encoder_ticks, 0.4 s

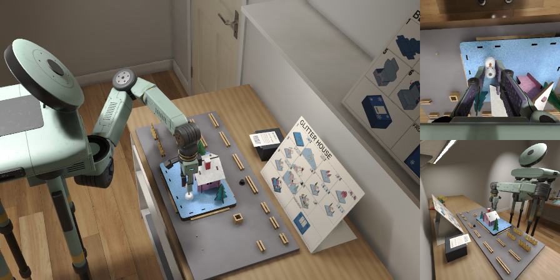R joints -60 109 74 134 65 87 107, 542 -71 119, 0 -1 -100, 6 100 -1, 19. Torso joints 618. Base. Camera 173 -1180 1405, 28 69 -67, 93 -36 2
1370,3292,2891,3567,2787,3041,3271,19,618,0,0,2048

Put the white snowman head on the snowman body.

1374,3288,2915,3574,2807,3025,3246,10,618,0,0,2048
